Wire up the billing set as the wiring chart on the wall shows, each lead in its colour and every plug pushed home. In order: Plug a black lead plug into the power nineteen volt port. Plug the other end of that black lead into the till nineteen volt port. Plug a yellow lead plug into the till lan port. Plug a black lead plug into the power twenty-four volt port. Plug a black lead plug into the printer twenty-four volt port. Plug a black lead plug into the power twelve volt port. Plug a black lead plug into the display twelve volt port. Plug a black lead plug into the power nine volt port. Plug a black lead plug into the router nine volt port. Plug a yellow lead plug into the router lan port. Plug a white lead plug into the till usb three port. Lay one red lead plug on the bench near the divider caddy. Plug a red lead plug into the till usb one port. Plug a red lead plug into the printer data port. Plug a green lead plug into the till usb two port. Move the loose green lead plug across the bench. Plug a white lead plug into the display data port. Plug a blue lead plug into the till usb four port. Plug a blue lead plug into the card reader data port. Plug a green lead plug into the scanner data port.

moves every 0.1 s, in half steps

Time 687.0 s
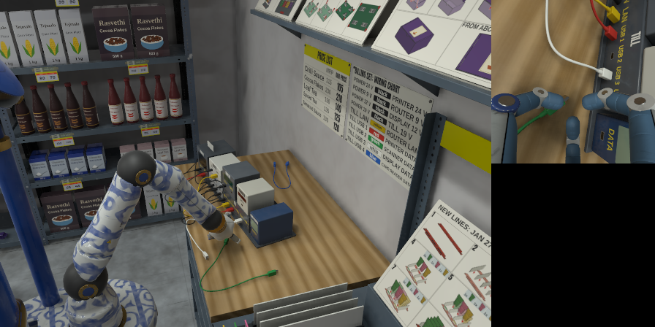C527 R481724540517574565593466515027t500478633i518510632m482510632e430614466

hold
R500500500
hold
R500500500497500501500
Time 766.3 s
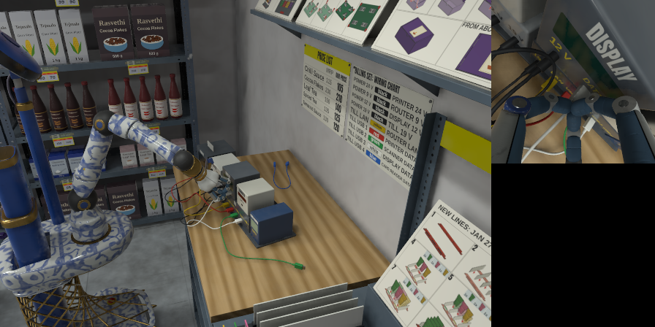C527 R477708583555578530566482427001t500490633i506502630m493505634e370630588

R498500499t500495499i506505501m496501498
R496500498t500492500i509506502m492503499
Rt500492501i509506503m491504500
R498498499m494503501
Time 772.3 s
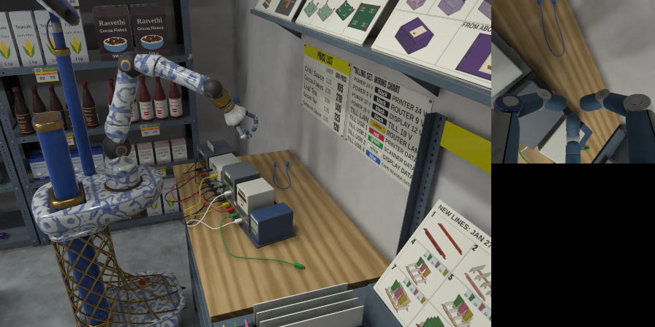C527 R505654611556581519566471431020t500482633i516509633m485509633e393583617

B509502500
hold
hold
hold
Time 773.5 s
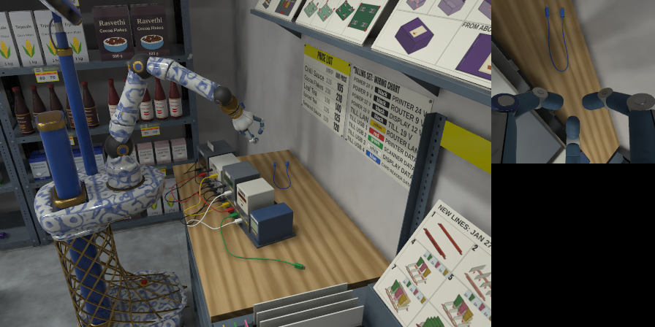C527 R512665625553580527575471441028t500478633i519511633m481511633e402587622

R528564574503476495500
R530564575503476495500
R532562576502476496500
R532562576502476496500
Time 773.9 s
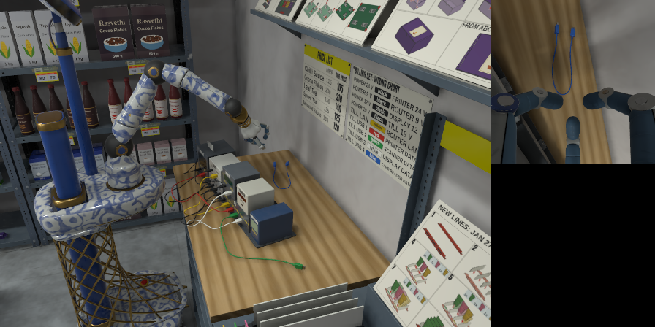C527 R518680642549579537584469455028t500478633i519511633m481511633e413593626

R532564576502474496500
R530564575504474497500
R530562575504476495500
R532564576504476495500
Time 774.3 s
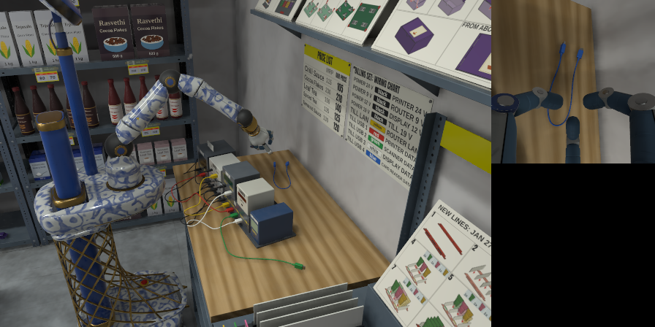C527 R525694659542577547590469471028t500478633i519511633m481511633e426604630

R532562576502476496500
R531564573502476496500
R530562575504476497500e549578522
R531562573504476497500e547588523
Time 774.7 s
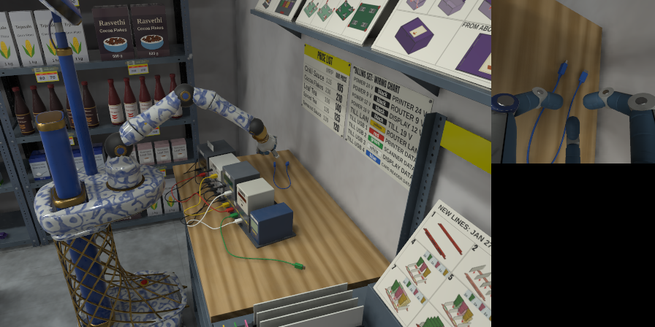C527 R532708675533576555594468488028t500478633i519511633m481511633e438620634

R529560572504478495500
R527552562504482495500
R520540550504484497500
R515530537503488499500
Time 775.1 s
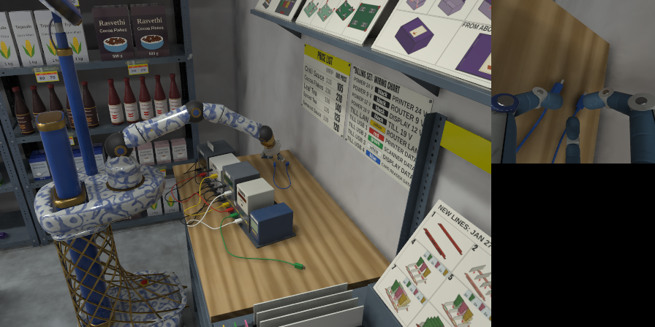C527 R537719688526575561595467500028t500478633i519511633m481511633e446639637

R508516520
R504506506501498498500
hold
R500498500
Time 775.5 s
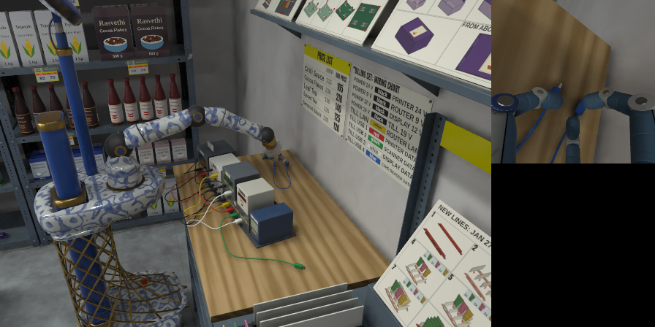C527 R537720690525575562594467502028t500478633i519511633m481511633e447644637

R499500502
R494512508503498499500
R493526514505496498500
R492526516505496498500
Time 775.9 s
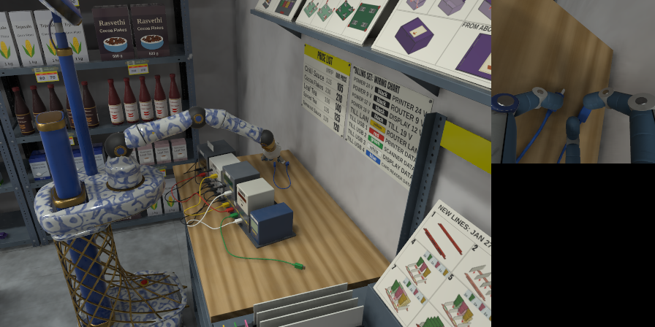C527 R537723692525573563594466502028t500478633i519511633m481511633e447645637

R494520513504496497500
R496510507
hold
hold
R498500499
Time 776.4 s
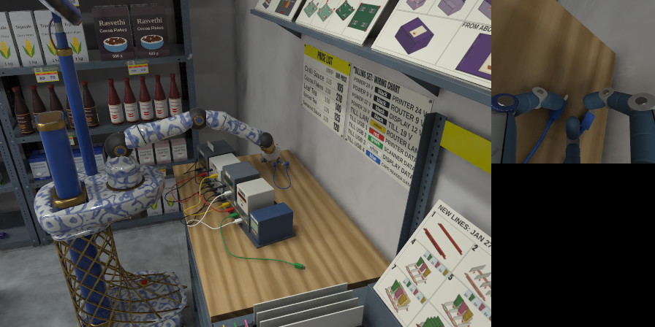C527 R536726693524572565594465503028t500478633i519511633m481511633e448647637

hold
R501506498500498500500
R500518496503492499500
R500526496503490499500
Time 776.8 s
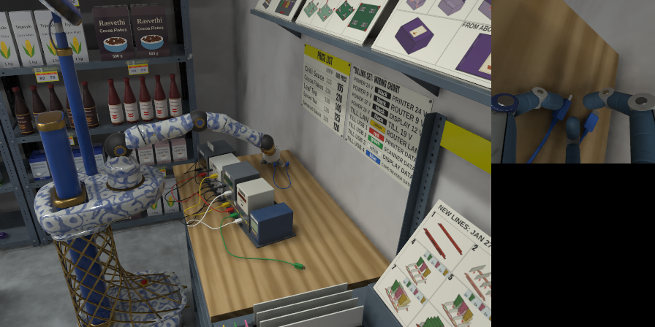C527 R536729693522571566593465506028t500478633i519511633m481511633e449649636

R501522498
R499514502
hold
hold
hold
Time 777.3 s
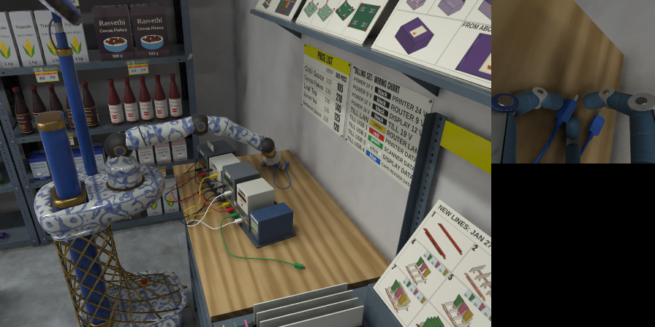C527 R536731693521571567593465508028t500478633i519511633m481511633e449653636

R499502497t500506500i495498500m505497500
hold
R501502498t500505500i495497500m505497500
R500502500t500504500i496497500m505497500
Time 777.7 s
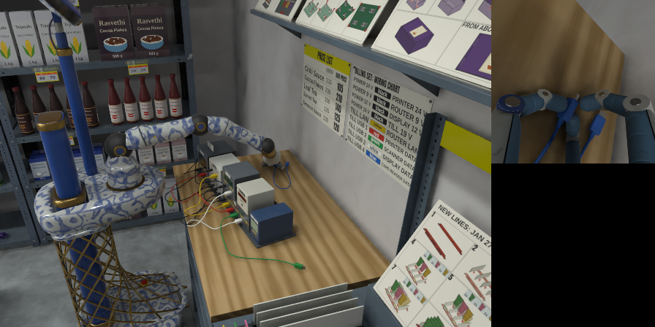C527 R536731693521571567593465508017t500484633i515509633m486508633e449653636

R498502499t500503500i496497500m505497500
R499502497t500504500i495497500m505497499
Rt500499500i495497500m500500499
Ri495497500
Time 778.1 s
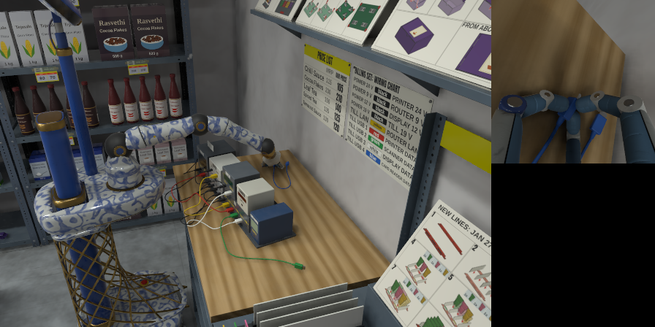C527 R535731692521571567593465508012t500485633i511506633m488507634e449653635

R500502500t500502498i498499498m504497497
Rt500505497i495498496m507496496
hold
Ri495497496m506495496
Rt500505497m507495495
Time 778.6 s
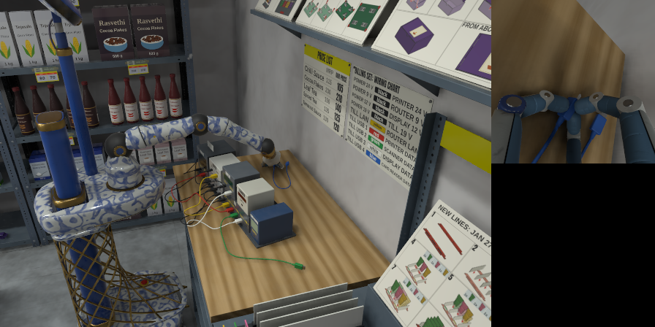C527 R535732692521571567593465508009t500485633i509505631m489507633e449653635

Rt500506497m507494495
Ri496497498
R499492497
R498480495502500501500i498498500
R499466493i499499500
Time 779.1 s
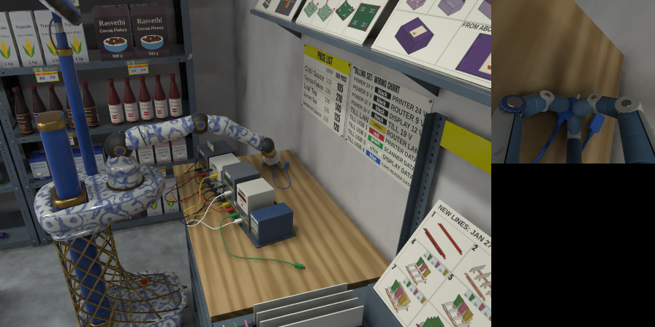C527 R535730692521571567593465507007t500486633i507504630m490508633e449650635

R497456492t500505496i500500501m506493495
R496444489501500498500
R496436485503502499500t500504497i501501501m503493496
R497426479503506499500e486440497
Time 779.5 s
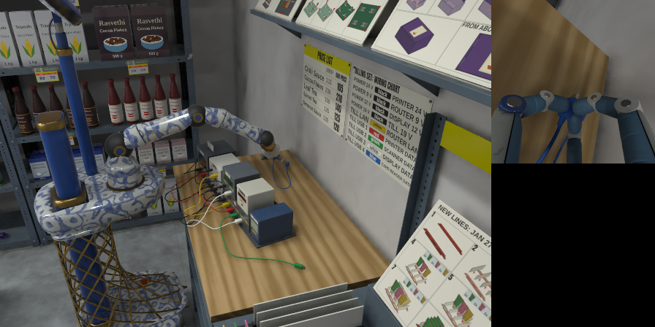C527 R534718689522570568593464506007t500486633i508504631m490508633e447640633

R498420477503508499500i501501501
R499418475503512499500i499499498
R500418469504514500500t500504498i499500499m502494498
R501416467505516498500t500503498m502495498
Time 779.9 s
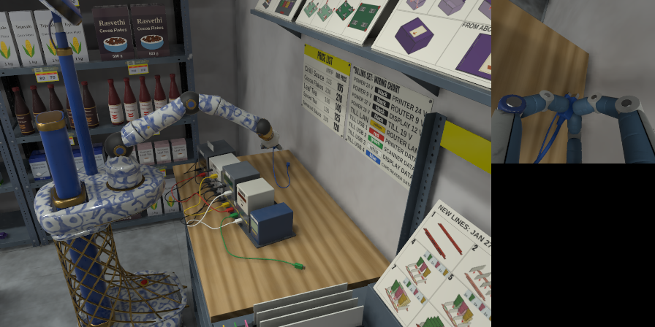C527 R534700683529567568593463497007t500485633i507504630m490508633e442625632

R502416468504516497500m501495498
R500418469503514499500i501500501
R502418470503516499500t500504497i501500500
R502416470505516498500
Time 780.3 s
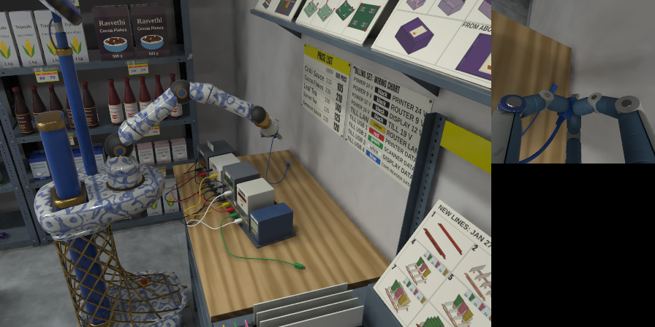C527 R535682676539565566591462484008t500485633i508504631m490507633e434613628

R500418469505516498500
R501416467504516497500e463460498
R499418470504516497500
R494430479503512499500
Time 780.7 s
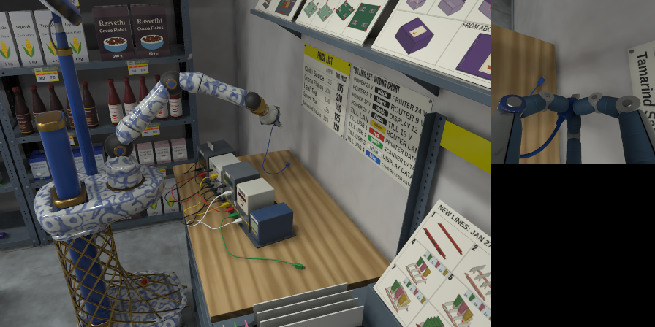C527 R535663669548561562587461471008t500485633i508504631m490507633e426604627

R492444485500508500500
R492448489501508498500
R489448490501508498500
R488450488500508500500
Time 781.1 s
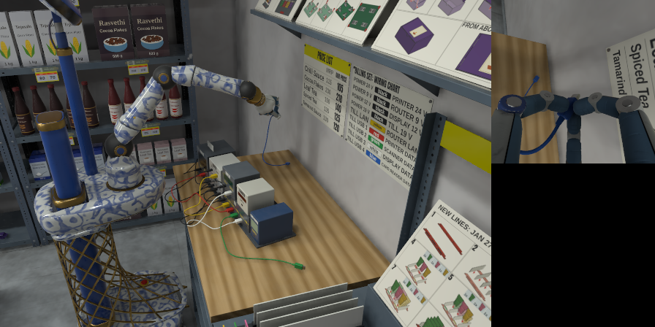C527 R533651666553561560585460466008t500485633i508504631m489507633e420598626

R490448488500508500500
R490448488501508498500
R489450490501508498500
R487450489501508498500
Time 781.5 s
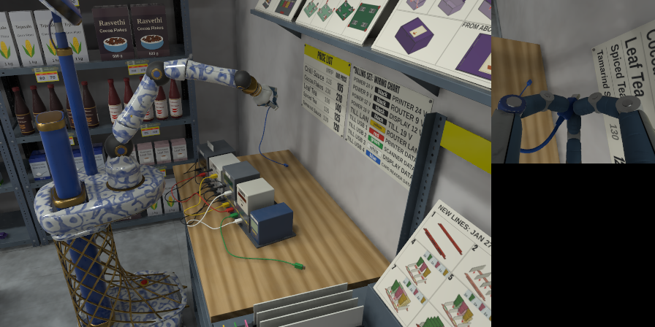C527 R531640664557560557582460460008t500485633i508504631m489507633e415594625

R487448489500508500500
R486448488500508500500
R486450488501508498500
R486450487501508498500
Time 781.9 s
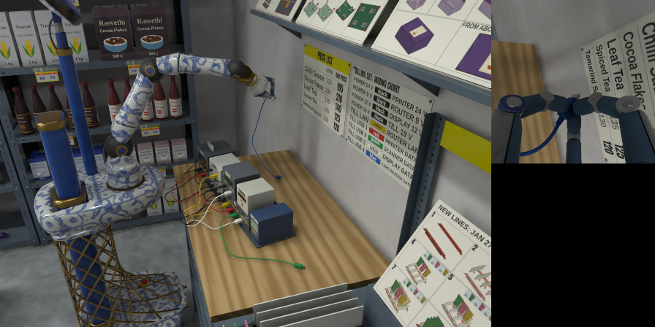C527 R529630661560559554580459455008t500485633i508504631m489507633e409590624

R484452488500506500500
R481452489502506501500
R480452486503508499500
R480452486501508498500
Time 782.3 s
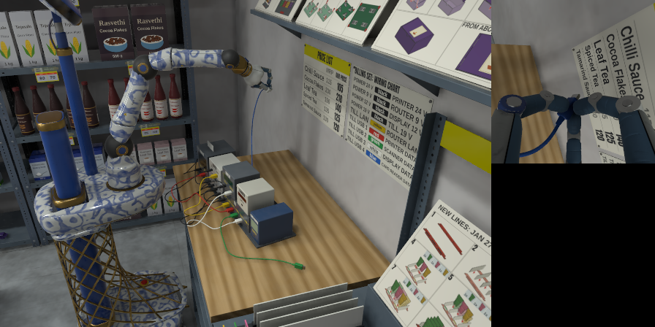C527 R525619659563558551577459451008t500485633i508504631m489507633e403587623

R479452488500506500500
R479452488500506500500
R478454485501506498500
R477454484502504496500
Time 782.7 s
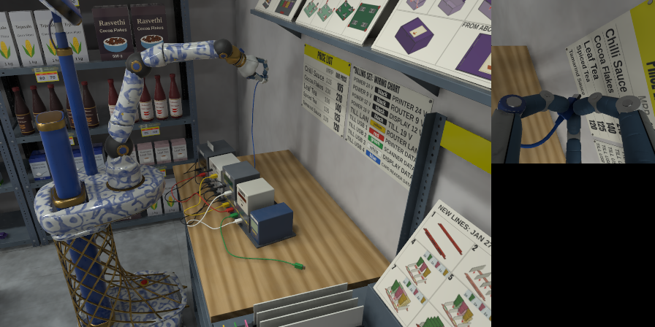C527 R521609656566557548574459447008t500486633i508504631m489507633e398585621

R475454483502504496500
R472456484501504498500
R472458484501504498500
R473458482504504497500
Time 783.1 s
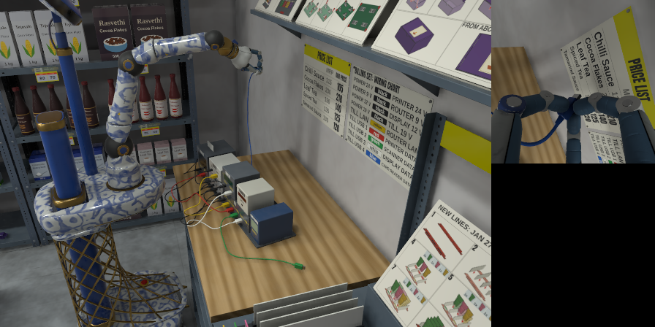C527 R514598652570555546571458444008t500486633i508504631m489507633e392583618

R472458480
R471458481501502498500
R472458484502504496500
R476454486
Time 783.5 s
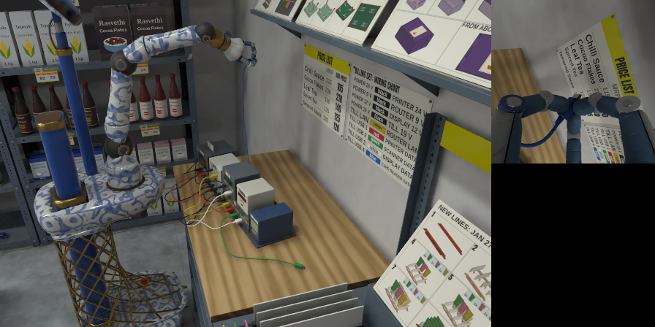C527 R508588648572552546568457441008t500486633i508504631m489507633e386581614

R482452487502502496500
R487452491503502495500
R487450494503502495500
R489448495505502494500
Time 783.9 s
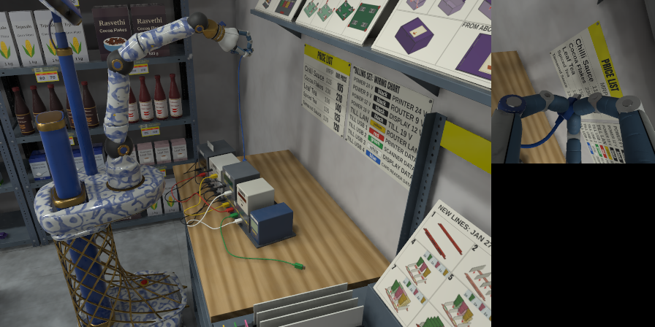C527 R505577645574549545566456439008t500486633i508504631m489507633e384581613

R493448496505500494500
R495448497504500493500
R496454498503500495500
R496458498503502495500
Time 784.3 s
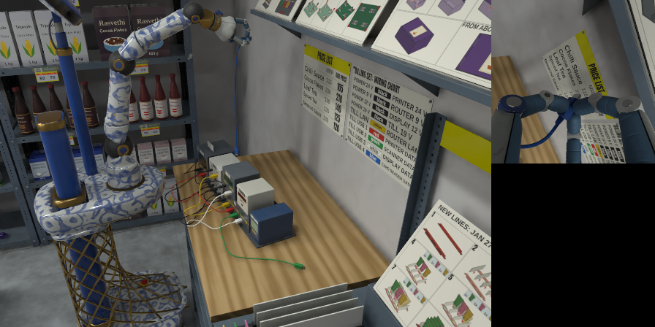C527 R503566645577544547564455438008t500486633i508504631m489507633e386581614

R496466498503502495500
R496474498
R498480499502500496500
hold
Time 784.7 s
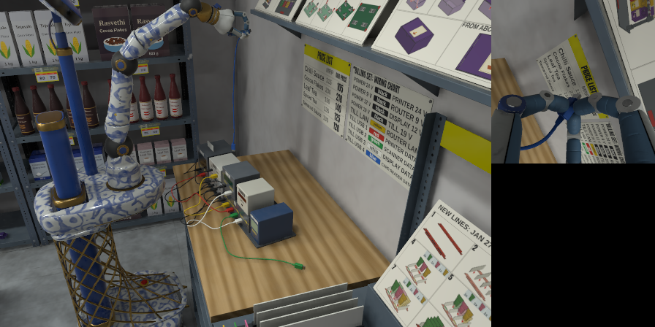C527 R503560645578541546562454436008t500486633i508504631m489507633e387581614

R500496500
R500498500
hold
hold
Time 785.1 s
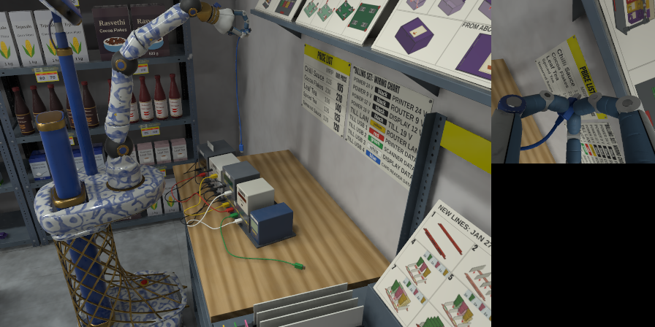C527 R503559645579541547562454436008t500486633i508504631m489507633e388581614

hold
hold
R501498498
hold
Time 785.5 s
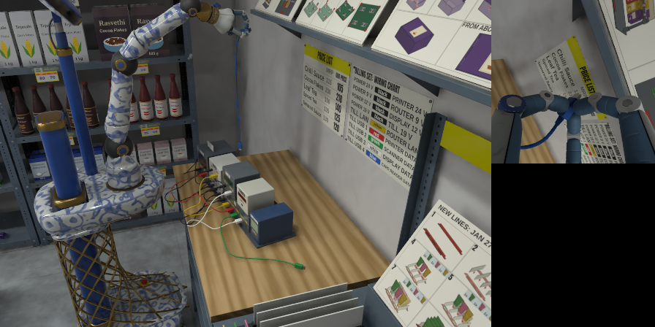C527 R503559644579541547562454436008t500486633i508504631m489507633e388581614

Rt500503498
hold
hold
hold
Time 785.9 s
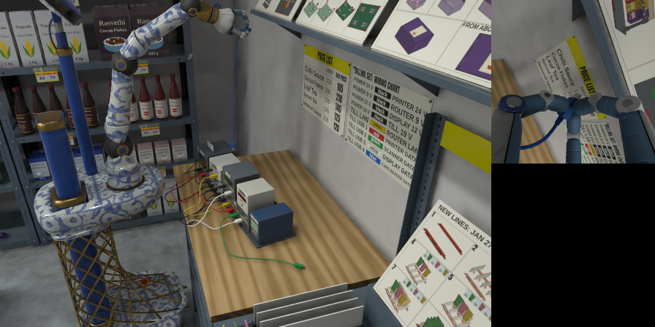C527 R503559644579541547562454436009t500485633i508504631m489507633e388581614

hold
hold
hold
hold
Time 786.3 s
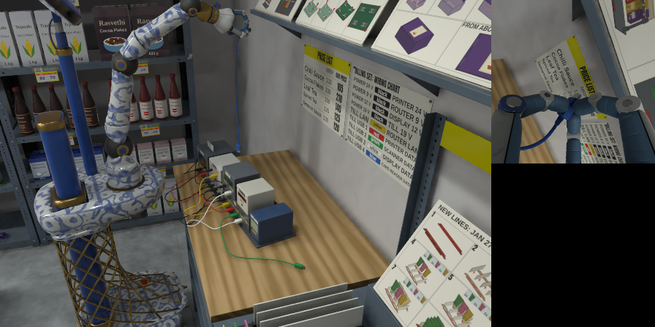C527 R503559644579541547562454436009t500485633i508504631m489507633e388581614

hold
hold
hold
hold
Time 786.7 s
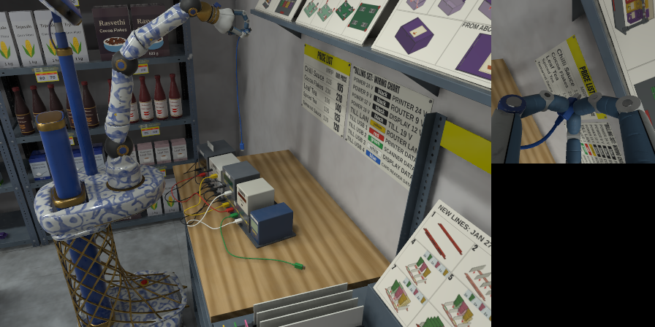C527 R503559644579541547562454436009t500485633i508504631m489507633e388581614

hold
hold
hold
hold
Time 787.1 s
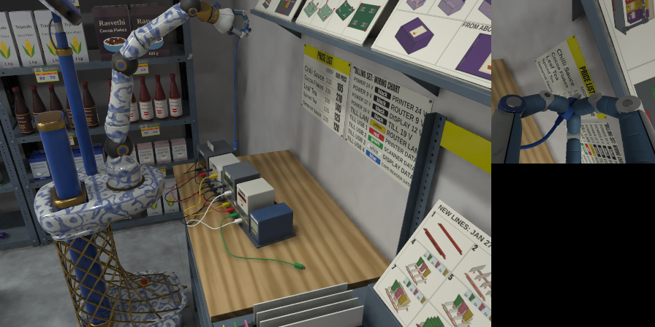C527 R503559644579541547562454436009t500485633i508504631m489507633e388581614

hold
hold
hold
hold
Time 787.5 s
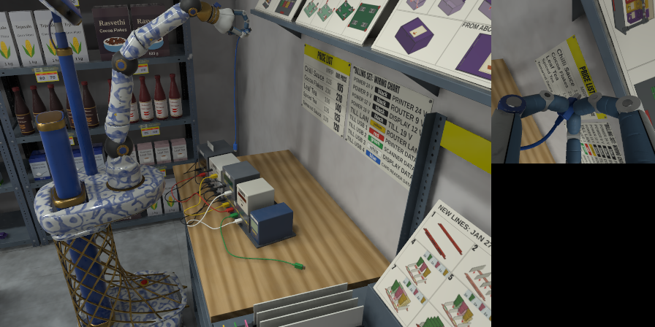C527 R503559644579541547562454436009t500485633i508504631m489507633e388581614

hold
hold
hold
hold
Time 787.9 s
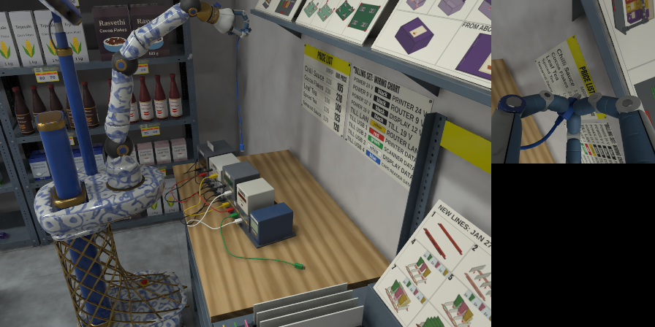C527 R503559644579541547562454436009t500485633i508504631m489507633e388581614

hold
hold
hold
hold
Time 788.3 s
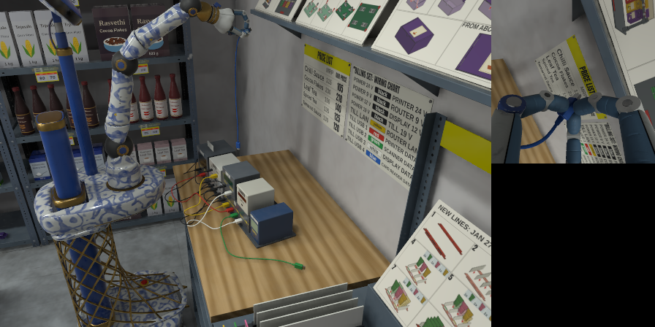C527 R503559644579541547562454436009t500485633i508504631m489507633e388581614

hold
hold
hold
hold
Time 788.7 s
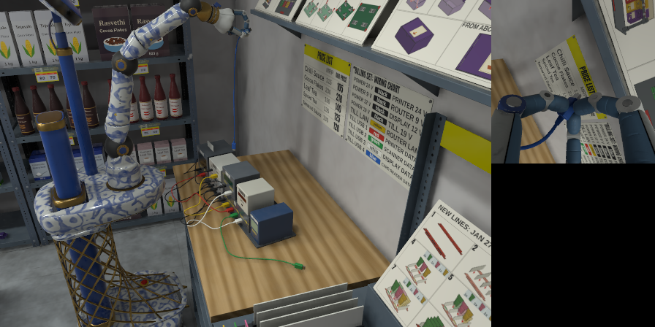C527 R503559644579541547562454436009t500485633i508504631m489507633e388581614

hold
hold
hold
hold
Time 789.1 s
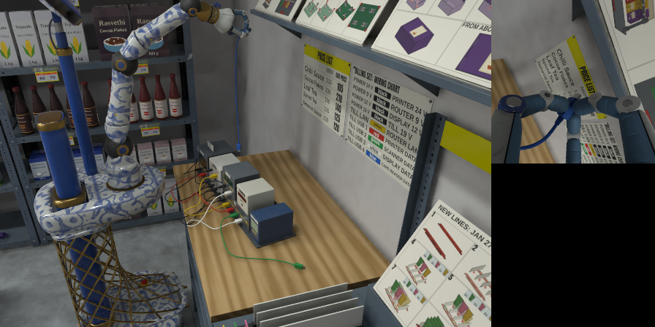C527 R503559644579541547562454436009t500485633i508504631m489507633e388581614

hold
hold
hold
hold
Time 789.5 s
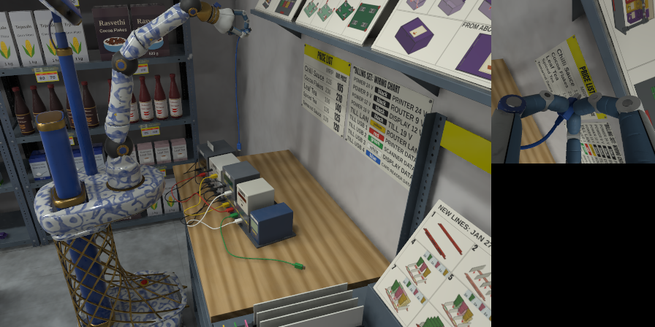C527 R503559644579541547562454436009t500485633i508504631m489507633e388581614

B499496500
B497490500
B494483500
B492477500
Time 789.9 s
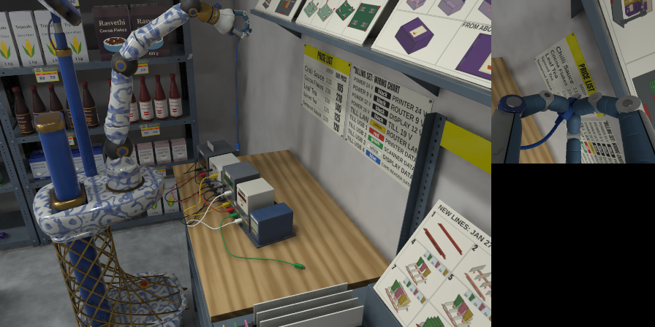C527 R504559640579541547562454436009t500485633i508504631m489507633e388581610

R499500497 B490472500
B488467500
B487463501
B486459501
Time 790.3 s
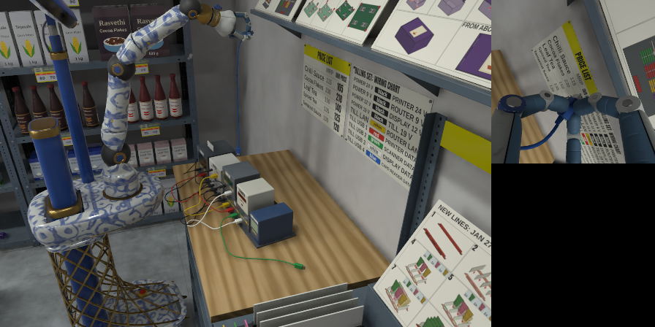C527 R505559625579541547562454436009t500485633i508504631m489507633e390581595

B484456500
B484455500
B484454501
B484455501
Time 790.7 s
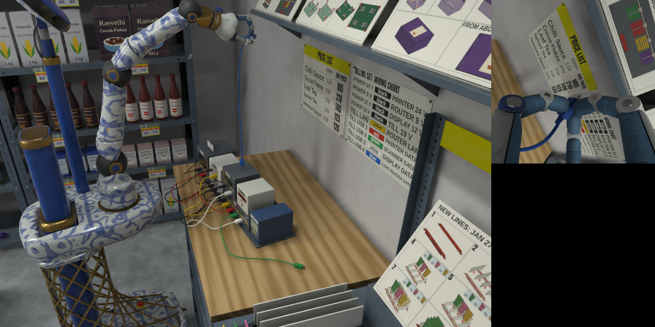C527 R507559604578541547562454436009t500485633i508504631m489507633e392581574

B484456500
B485459500
B487462500
B489466500
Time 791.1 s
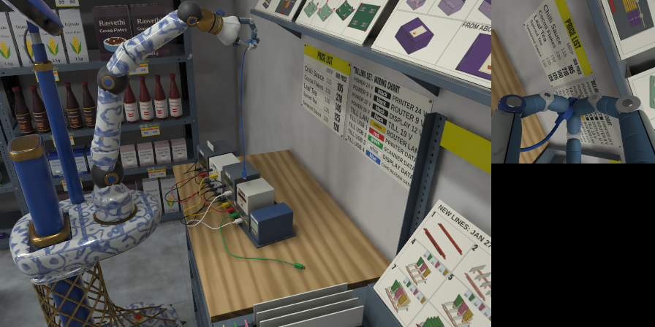C527 R509559587578541547562454436009t500485633i508504631m489507633e394581555

B490471500
B492477500
B494483500
B496490500
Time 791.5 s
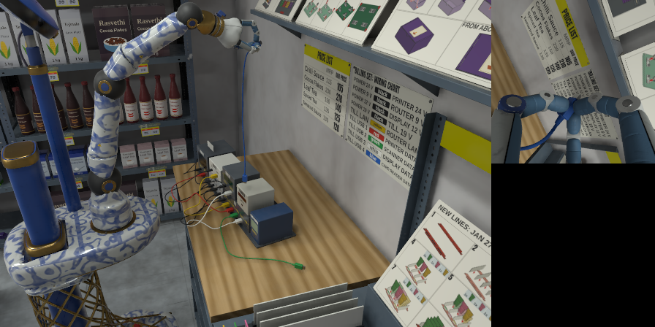C527 R511559575578541547562454436009t500485633i508504631m489507633e396581544

hold
hold
hold
hold
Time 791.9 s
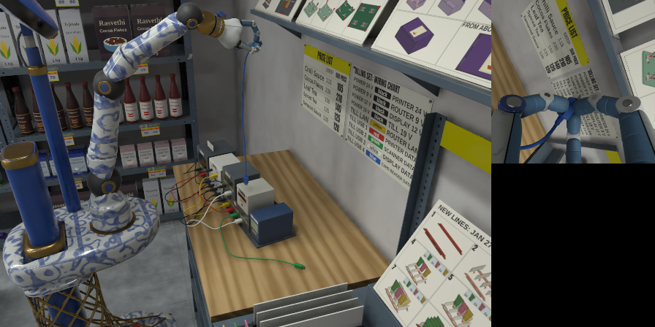C527 R511559573578541547562454436009t500485633i508504631m489507633e396581543

hold
hold
hold
hold
